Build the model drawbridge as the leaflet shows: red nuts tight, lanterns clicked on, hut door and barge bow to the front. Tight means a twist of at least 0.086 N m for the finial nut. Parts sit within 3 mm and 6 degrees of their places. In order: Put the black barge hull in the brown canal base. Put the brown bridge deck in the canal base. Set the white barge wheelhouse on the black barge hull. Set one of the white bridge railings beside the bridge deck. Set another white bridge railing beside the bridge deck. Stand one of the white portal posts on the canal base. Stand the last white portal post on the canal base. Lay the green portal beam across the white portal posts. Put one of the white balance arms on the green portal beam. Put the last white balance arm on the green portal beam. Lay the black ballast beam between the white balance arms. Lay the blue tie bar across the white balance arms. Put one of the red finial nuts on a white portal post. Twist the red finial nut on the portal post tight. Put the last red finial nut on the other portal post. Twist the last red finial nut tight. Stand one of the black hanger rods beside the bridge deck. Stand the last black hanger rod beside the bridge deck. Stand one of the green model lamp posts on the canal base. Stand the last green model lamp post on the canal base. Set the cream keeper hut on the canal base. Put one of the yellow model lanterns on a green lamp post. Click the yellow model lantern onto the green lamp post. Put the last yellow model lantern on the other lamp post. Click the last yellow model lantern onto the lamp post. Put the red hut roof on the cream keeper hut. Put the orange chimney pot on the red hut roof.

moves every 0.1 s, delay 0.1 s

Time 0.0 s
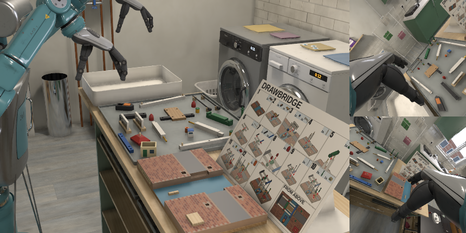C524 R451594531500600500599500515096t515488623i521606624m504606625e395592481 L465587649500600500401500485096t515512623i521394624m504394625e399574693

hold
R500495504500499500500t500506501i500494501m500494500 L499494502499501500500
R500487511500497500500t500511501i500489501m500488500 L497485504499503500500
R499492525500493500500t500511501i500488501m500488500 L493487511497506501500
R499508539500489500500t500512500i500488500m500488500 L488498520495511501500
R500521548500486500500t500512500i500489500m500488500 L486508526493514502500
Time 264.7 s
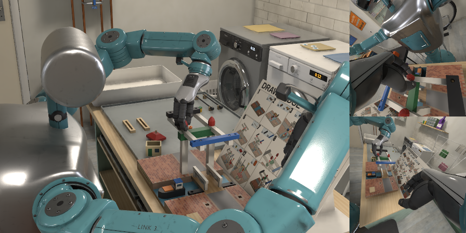C524 R554599427466593516541500591032t515523624i521570625m504570625e520599361 L509625522500600501536499593023t515473624i521435625m504435625e456585566

L499499500499447499500
L499499499500447499500e456488512
L499500499500448499500
L500500499500449499500e466476496
L500500499499450499500
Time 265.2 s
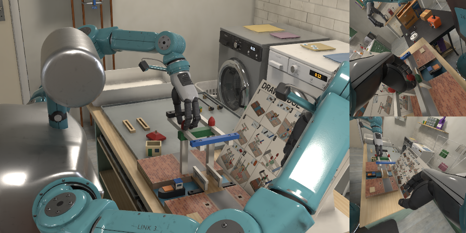C524 R554599427466593516541500591032t515523624i521570625m504570625e520599361 L508625522500600501441499581023t515473624i521435625m504435625e434582576

L500500499500453499500
L500500499500455500500e493476483
L500500499500455500500e506485487
L501500500500453500500e518490488
L501500499500451499500e529492485
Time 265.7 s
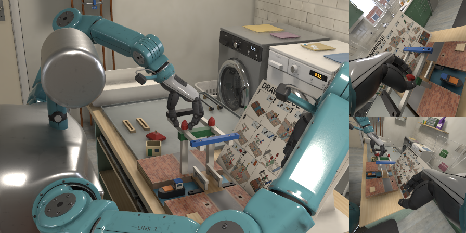C524 R554599427466593516541500591032t515523624i521570625m504570625e520599361 L508625521499600500400499506023t515473624i521435625m504435625e427570569

L501500499500448499500e539497483
L501500499500447500500e546500480
L501500499500447501500i500501500m500501500
L500501499500448501500t500495500i500505500m500505500
L500501500501451500500m500505500
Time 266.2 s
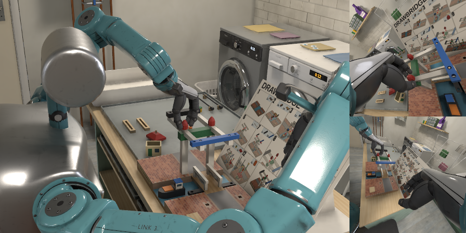C524 R554599427466593515541500591032t515523624i521570625m504570625e520599361 L509624521500600499438500422023t515473624i521435625m504435625e447566557

L500501500501465500500i500505500m500506500
L500501500500484500500t500496500i500506500m500506500
Lt500499500i500501500m500501500
Lt501493498i499503498m500502498
L500501500500510501500t502487496i499506497m500503497
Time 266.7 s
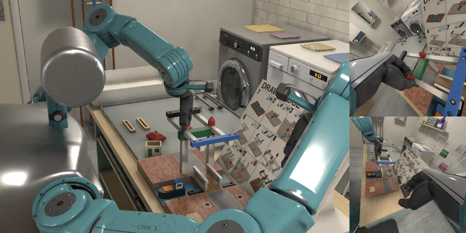C524 R554599427466593515541500591032t515523624i521570625m504570625e520599361 L509625521501600500485500401014t515469625i522441626m504441626e455564547

L500500500500525501500t502484494i499509496m500505497
L499500500500538500500t501491497i500506498m500504498
L499500500500547499500e473513535
L499500500500552500500t500490497i499507498
L499500500500553500500t500488496i499508497
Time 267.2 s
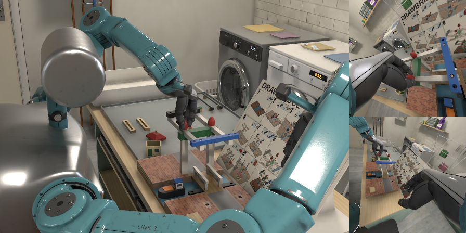C524 R554599427466593516541500591032t515523624i521570625m504570625e520599361 L509625521500600500438500422012t516467624i521441625m504440625e447568558

L499500500499552500500t500486496i499509497m500505498e471531538
L499500501499552500500
L499500501500553500500
L500500501500553500500t500487496
L501500501499553501500e498525512
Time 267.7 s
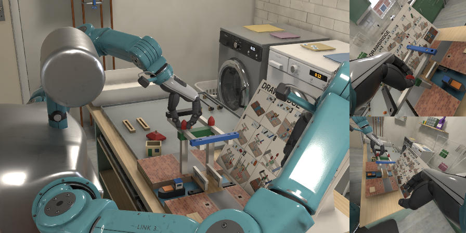C524 R554599427466593516541500591032t515523624i521570625m504570625e520599360 L508625521500600501400500510011t515467624i521441625m503440625e435584577

L501500501499553501500
L501500501499552500500
L501500501499553500500
L501500501499553501500e536511490
L501500500500553501500
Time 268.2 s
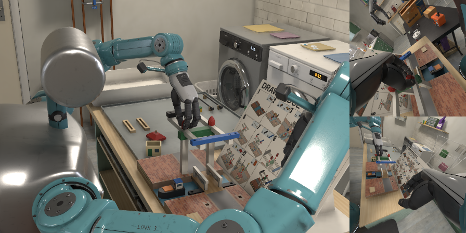C524 R554599427466593515541500591032t515523624i521570625m504570625e520599361 L508625522501600501453500588011t515467624i521441625m503440625e441596579

L501500499500553501500
L500500499500553501500e545502473
L500500499500551501500
L501500499501546501500e533498471
L501500499501543501500e524485471
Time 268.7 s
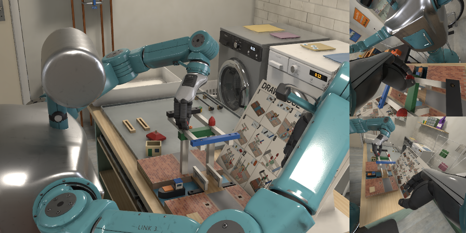C524 R554599427466593515541500591032t515523624i521570625m504570625e520599361 L509625522501600499547500588011t515467624i521441625m503440625e462599568

Re501501500 L500500499501539501500e512462469
L501500499501536500500e505448464
Re499498499 L501500499501535500500e500447457
L501500500500539500500t499492497i500506498m501503499e500451448
L500500501500541500500t499494498i500504499e498461451
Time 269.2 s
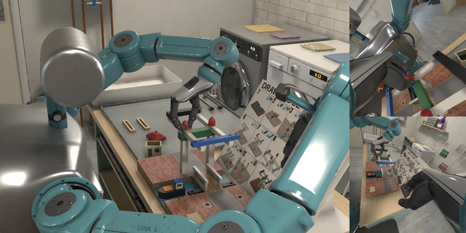C524 R554599427466593515541500591032t515523624i521570625m504570625e520600361 L509625521500600500594500534011t515467624i521441625m503440625e469580549

L500499501500527500500t500498500i500502500m500501500e498480471
L500499500500510500500t501500500i500499500m499500500
Lt501500500i500499500m499499500
L500500500t500501500i500498500m500498500
Lt500502500i500497500m500497500
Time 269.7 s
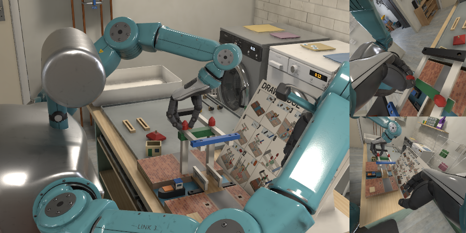C524 R554599427466593515541500591032t515523624i521570625m504570625e520599360 L509625521500600500600500495015t515469624i521439625m503439625e468570536

Lt500503500m500497500
Lt500502500i500498500m500497500
Li500498500
Li500498500m501498500
hold
Lt500501500
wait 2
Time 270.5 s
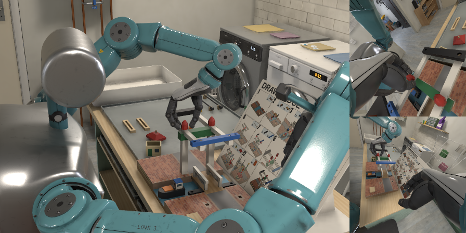C524 R554599427466593515541500591032t515523624i521570625m504570625e520599360 L509625521500600500600500495023t515472624i521435625m504434625e468570536

L500500500500485500500e500505510
L500500500500468500500e498512524
L500500501500457500500e493517535
L499501501500451500500e485520544
L499500501500448500500e479521547
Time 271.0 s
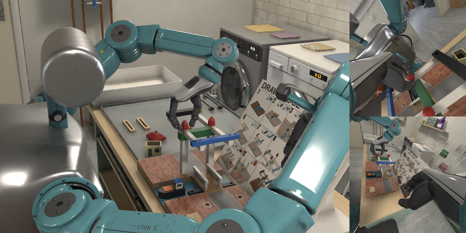C524 R554599427466593515541500591032t515523624i521570625m504570625e520599360 L509625521500600500590500544023t515472624i521435625m504434625e467574545

L499499501500447500500e473522547
L499500500499447500500e468523545
L499500500499447500500e465524541
L499500500500447500500e462519534
L499499499500447499500
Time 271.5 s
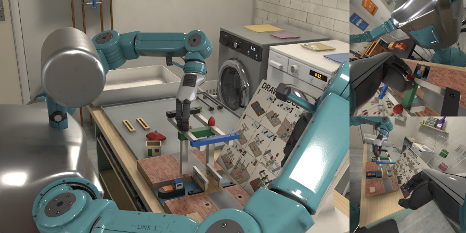C524 R554599427466593516541500591032t515523624i521570625m504570625e520599360 L509625522500600501512499599023t515472624i521435625m504434625e453586569

L499499499500448499500
L499499499499448499500e460485507
L500500499499448499500
L500500499500450499500e471472491
L500500499500453499500
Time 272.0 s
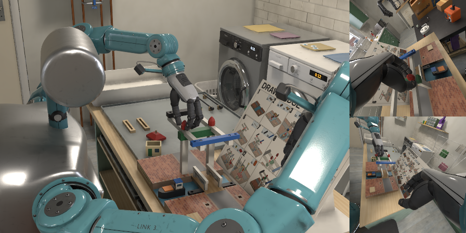C524 R554599427466593516541500591032t515523624i521570625m504570625e520599360 L508625521500600500424500565023t515472624i521435625m504434625e432582576

L500500499500455500500e489472483
L499500499500455500500e502481486
L500500499500453500500e515488488
L501500499500451499500e527493486
L502500499500449499500e537496484
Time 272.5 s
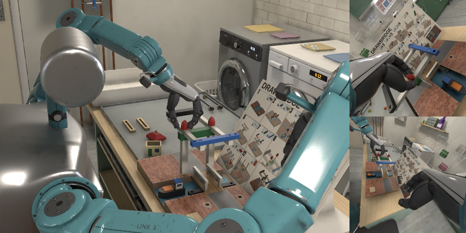C524 R554599427466593515541500591032t515523624i521570625m504570625e520599360 L508625521500600500401500484023t515472624i521435625m504434625e430570569

L502500500500447500500e545499480
L501500500500447500500
L500501499500448501500t500496500i500504500m500505500
L500500499500450501500t500495500i500505500
L500500499501459500500i500505500m500505500
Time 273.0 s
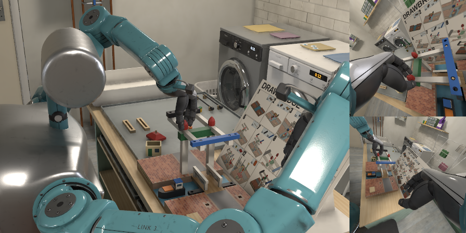C524 R554599427466593515541500591032t515523624i521570625m504570625e520599360 L509625521500600499457500410019t515471624i521437625m504436626e449566555

L500501500501478500500t500496500i500505500m500506500
Lt500501500i499500500
Lt501496499i499503499m500501499
L500501500500506500500t501489497i499506498m500502498
L500501499500520500500t501486496i500507497
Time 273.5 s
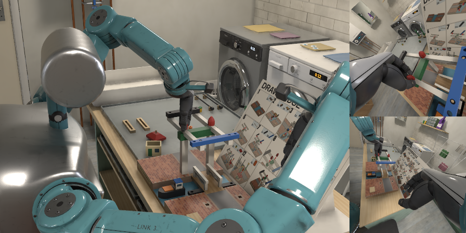C524 R554599427466593515541500591032t515523624i521570625m504570625e520599360 L509625521500600500484500401014t515469624i521440625m504440626e455565547

L499500500500534501500t501489497
L499500500499545501500t501489497i500508498m500504499e475510533
L499500500499551500500t501488496i499509497m500505498
L499500500500553499500t501486496i499510497
L499500501500553500500t501485495i499511496e470531539
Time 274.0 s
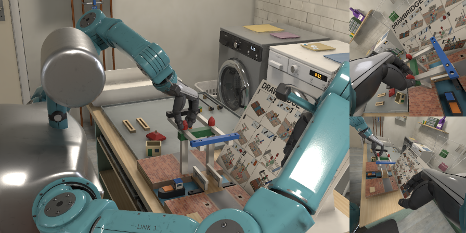C524 R554599426466593516541500591032t515523624i521570625m504570625e520599360 L509625521500600500421500439012t515467624i521440625m504440625e446569561

L499500501500552500500
L499501500499552500500
L500500501499553500500m501505498e485531521
L500500502499553500500
L500500501499553500500
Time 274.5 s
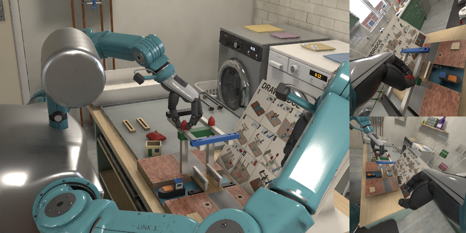C524 R554599427466593516541500591032t515523624i521570625m504570625e520599360 L508625521500600501406500533012t515467624i521440625m504441625e434587578

L501500501500553500500
L501501501500553500500
L501501501500553501500e533512492
L501500500500553501500
L501500500500553500500t500485495e542504480
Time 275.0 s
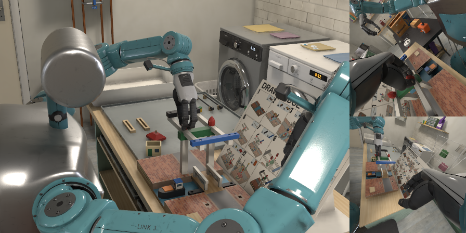C524 R554599427466593515541500591032t515523624i521570625m504570625e520599360 L508625522500600500476500597012t516467624i521440625m504440625e444597578

L501501500500553500500
L501500500501552500500
L501500500501548501500e536498470
L500501499502545501500e527486470
L500501499502541500500
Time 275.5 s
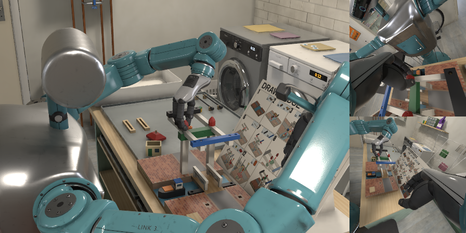C524 R554599427466593515541500591032t515523624i521570625m504570625e520599361 L509625521500600499564501577012t515467624i521440625m504440625e465599565

L501501499502537500500e505450465
L501501500501535500500e498440458
L500500501501538499500e499445450
L501500501501542499500t500488496i500508497e499458449
L501500501501531500500t500495498i500503499m500502499e499476465
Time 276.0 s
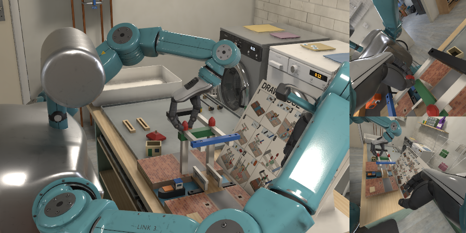C524 R554599427466593515541500591032t515523624i521570625m504570625e520599360 L509625521500600500599500515012t515467624i521440625m504440625e469576545

L500499500t500501500i500499500m500499500
L500499501500503500500
Lt500501500i500498500m500498500
Lt500502500i500498500m500498500
Lt500503500i500497500m500497500
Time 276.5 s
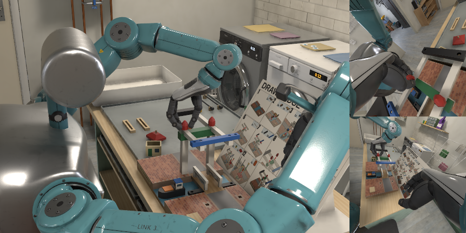C524 R554599427466593515541500591032t515523624i521570625m504570625e520599360 L509625521500600500600500495016t515469624i521438625m504438625e468570536

hold
L500500500500499500500i500498500m500497500
L500500499500487500500e500504507
L500500499500472500500i500499500e499511520
L500501501500460500500e495517533
L499501501500452500500e487520543
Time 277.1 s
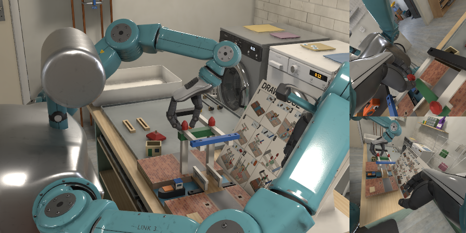C524 R554599426466593516541500591032t515523624i521570625m504570625e520599360 L509625521500600500597500523022t515472624i521435625m504434625e468572540

L499500501500448500500e480521547
L499499500500447500500e475521546
L499500500499447500500e469523545
L499500500499447500500e465524542
L499500500499447500500e464522536
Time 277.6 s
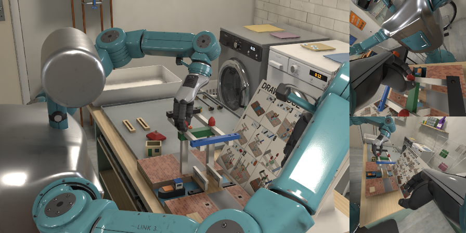C524 R554599427466593516541500591032t515523624i521570625m504570625e520599360 L509625521500600501536499593023t515472624i521435625m504434625e458583564

L499499499500447499500
L499500499500447499500
L500500499500448499500e458486509
L500500500499449499500
L499500499499449499500e469475494
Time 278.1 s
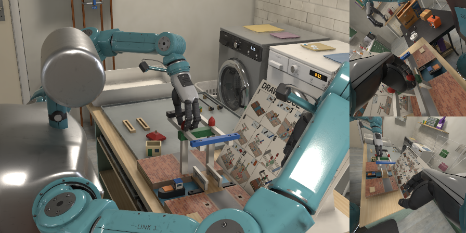C524 R554599427466593516541500591032t515523624i521570625m504570625e520599360 L508625521499600501441499581023t515472624i521434625m504434625e437585576

L499500499500451499500
L500500499500455500500e488471483
L500500499500455500500e501480485
L500500499500452500500e514488488
L501500499500450499500e527492487
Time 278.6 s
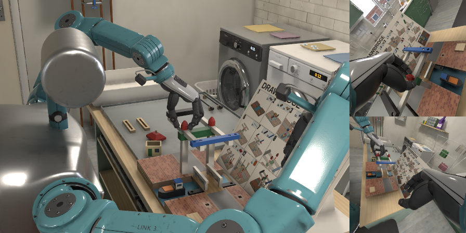C524 R554599427466593515541500591032t515523624i521570625m504570625e520599360 L508625521499600500400499505023t515472624i521434625m504434625e428572571

L502500500500448499500e537495484
L502500500500447500500e546499479
L501500499500447500500
L500500499500448501500t500496500i500503500m500504500
L500500499501450501500t500495500i500505500m500505500
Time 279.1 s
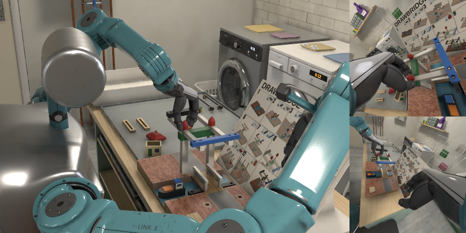C524 R554599427466593515541500591032t515523624i521570625m504570625e520599360 L509625521501600499439500420023t515472624i521435625m504434625e446569560

L500501500501457501500m500505500
L500501500500476500500t500496500m500505500
L500501500500493500500t500501500i500499500m500506500
L499501500t501496499i500503499m500501499
L500501500500505500500t502490497i500507498m500502498
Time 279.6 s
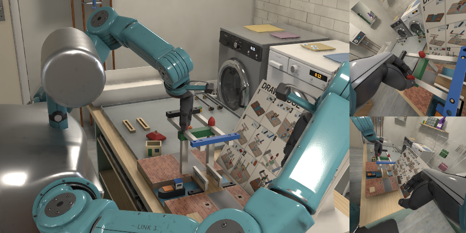C524 R554599427466593515541500591032t515523624i521570625m504570625e520599360 L509625521500600500485500401015t515469625i521438625m504441626e456565548

L500500500500518500500t501489497
L499500500500533500500
L499500500500544500500t500490497i499507498m500503499
L499500500500550500500t501489496i499509497e472517538
L499500500500552500500t501487496i499510497m500504498
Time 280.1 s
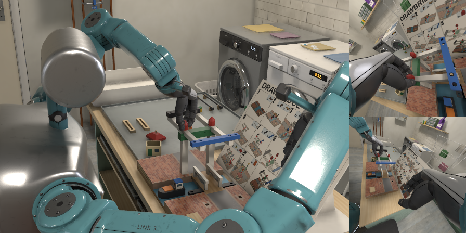C524 R554599427466593516541500591032t515523624i521570625m504570625e520599360 L509625521500600500436500423012t515466624i521439625m504441625e450568557

L499500500500553500500
L499500501500553501500t500487496e472533534
L499500501499553501500
L500500500499552500500
L500500501499552500500e492527515
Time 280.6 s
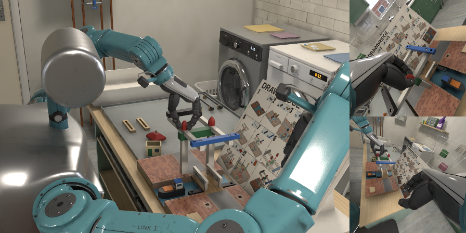C524 R554599427466593516541500591032t515523624i521570625m504570625e520599360 L508625521500600501401500512011t516466624i521439625m504441625e436584576

L500500501500553500500
L501500501500553500500
L501500501500553500500
L501500501500553500500e533511492
L500500500500553500500
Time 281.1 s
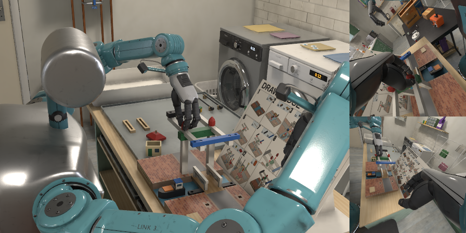C524 R554599427466593515541500591032t515523624i521570625m504570625e520599360 L508625521500600500455500589011t516466624i521439625m504441625e440597580

L500500500500553500500
L501500500501553501500e543503475
L501500500501552500500t499488496
L500500499501547500500
L500501500502542500500e528493473
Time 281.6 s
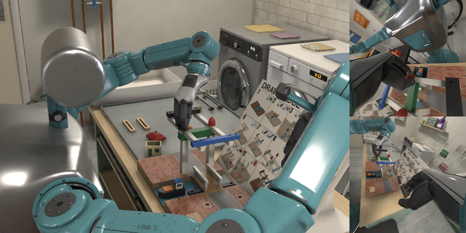C524 R554599427466593515541500591032t515523624i521570625m504570625e520599360 L509625521501600498548501588011t515466624i521439625m504441625e461600569

L501501499502539500500e517471472
L501500499502536500500
L500500500502534500500e501447464
L500501500501537500500e498441452
L500500501501542499500e499450447
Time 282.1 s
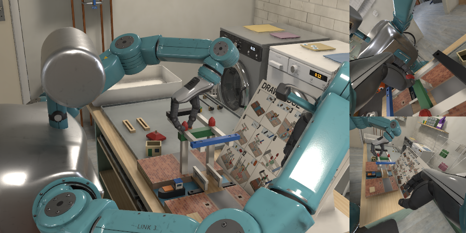C524 R554599427466593515541500591032t515523624i521570625m504570625e520599360 L509625521500600499593501536011t515466624i521439625m504441625e469585553

L500499501501537499500t499493498i500506498m501502499e498468459
L500499501501520500500t500499500i500501500m500501500
Lt500501500i500499500m500499500
Lt500501500i500498500m500498500
Lt500501500i500498500m500497500
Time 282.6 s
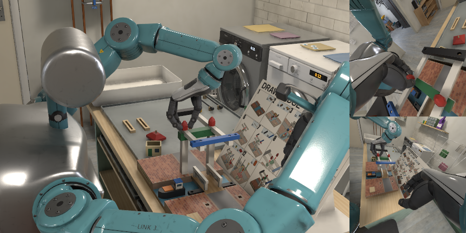C524 R554599427466593515541500591032t515523624i521570625m504570625e520599360 L509625521500600500600500495014t515468624i522438626m504440625e468570537

Lt500502500i500497500m500497500
Lt500503500
Lt500502500m500498500
Lt500502500m500498500
L500500500500489500500m500498500
L500500500500474500500e499510518
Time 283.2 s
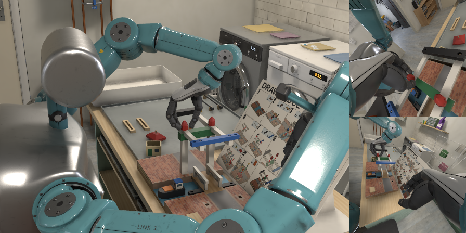C524 R554599427466593515541500591032t515523624i521570625m504570625e520599360 L509625521500600500600500495021t515471624i522435626m504436625e468570537

L500501501500461500500t500501500e495517532
L499501502499452500500e489520542
L499500501499448500500e480521547
L499499500500447500500e474522547
L499500500500447500500e470523545
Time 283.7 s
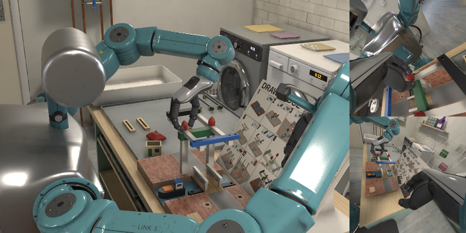C524 R554599427466593516541500591032t515523624i521570625m504570625e520599360 L509625521500600500577500563022t515472624i522434626m504435625e464578554

L499500500499447500500e466524542
L499500500499447500500e463521536
L499499500499447499500
L500499499500447499500
L499499499500448499500
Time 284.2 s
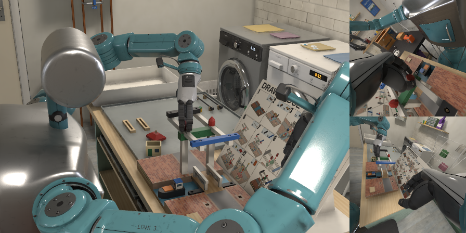C524 R554599427466593515541500591032t515523624i521570625m504570625e520599360 L508625521500600501488499599022t515472624i522434626m504435625e446588574

L499500499500448499500
L500500499500449499500e470475495
L500500498499452499500
L500500498499454499500
L500500499500455500500e501480485
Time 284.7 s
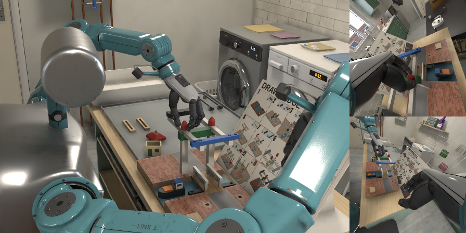C524 R554599427466593516541500591032t515523624i521570625m504570625e520599360 L508625521500600500412500548023t515472624i522434626m504435625e429578575

L500500500500453500500e514489488
L501500500500450500500e527493487
L501499500500448500500e538496484
L501500499500447500500e542494477
L502501499500447500500
